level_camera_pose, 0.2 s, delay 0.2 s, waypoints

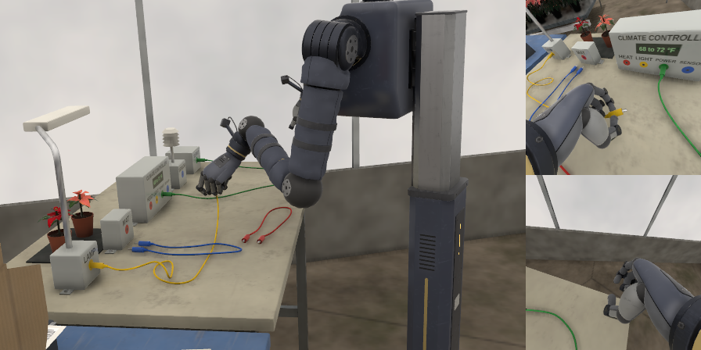R 83 438 2204, -43 90 8, 18 0 98, 13, tips 17 27 106, 17 67 108, 6 43 74, -10 40 66, -21 39 59. L -163 512 1662, -13 94 31, 81 -8 58, 1, tips 18 -35 106, 21 -56 107, 7 -44 63, -10 -41 57, -22 -40 52. Base. Camera 571, -1 27 96, 100 4 0
R521610801457590508518500598013t500500500i500500500m500500500r500500500l500500500 L459628666487594531581492558001t500500500i500500500m500500500r500500500l500500500 B500500500

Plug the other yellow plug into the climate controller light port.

Rt499500500i500501500l501500499 L449628671476594524544488589000t501495498i499505498m500499499l500499499 B500500499
